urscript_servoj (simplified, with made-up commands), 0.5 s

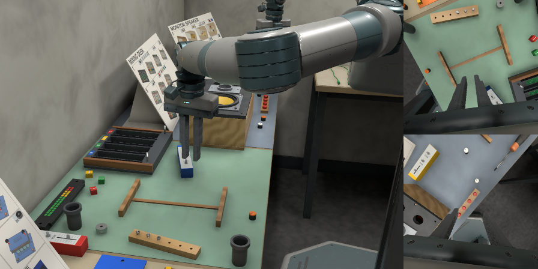R joints 111 72 -119 129 -91 79 105, 445 -382 963, 0 0 -100, -76 -65 0, 67. L joints 96 70 -109 121 85 -77 -42, 477 396 915, 0 0 -100, 100 -5 0, 20. Torso joints 728. Base. Camera 97 1354 1451, 31 -85 -42, -94 -35 1
right: servoj([1.9367, 1.2497, -2.0723, 2.2494, -1.5839, 1.3761, 1.8383])
right: rq_move(122)
left: servoj([1.6726, 1.2304, -1.8978, 2.1201, 1.4765, -1.3497, -0.7270])
left: rq_move(214)
set_torso([0.728])
set_base([0.000, 0.000, 0.0000])

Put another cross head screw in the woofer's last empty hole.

right: servoj([1.9371, 1.2486, -2.0724, 2.2484, -1.5839, 1.3768, 1.8384])
left: servoj([1.6077, 1.4279, -1.8619, 1.8533, 1.4975, -1.3248, -0.5810])
set_base([0.000, 0.000, 0.0005])
